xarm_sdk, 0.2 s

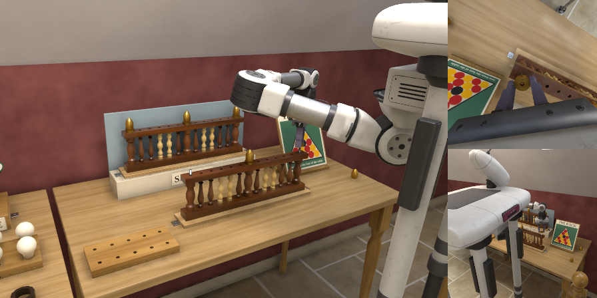R 623 -147 194, 0 0 -100, -47 88 0, 31. Base. Camera -121 853 635, 70 -61 -36, -65 -76 3
arm.set_servo_cartesian([623.0, -147.3, 193.7, 179.9, 0.0, -152.2])
arm.set_gripper_position(237)
base.move(0.0, 0.0, 0.0)

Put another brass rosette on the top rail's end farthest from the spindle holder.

arm.set_servo_cartesian([619.6, -149.1, 189.7, 179.9, -0.1, -152.2])
arm.set_gripper_position(7)
